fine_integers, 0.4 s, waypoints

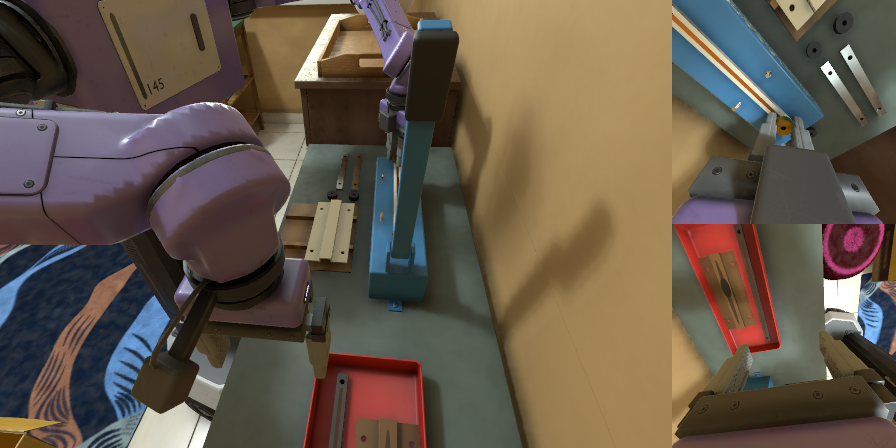R 482 -328 196, 0 0 -100, -96 -29 0, 94. L 461 224 100, 0 0 -100, -81 59 0, 23. Base. Camera 624 -451 524, -32 67 -67, 92 40 -4
48182,-32761,19585,25220,-18707,-18,9400,46104,22438,9968,14237,-27999,5,2350,0,0,0

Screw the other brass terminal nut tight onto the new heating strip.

48164,-32779,19598,25218,-18707,-13,9400,46122,22434,9962,-708,-31401,-1,1889,1,0,-4
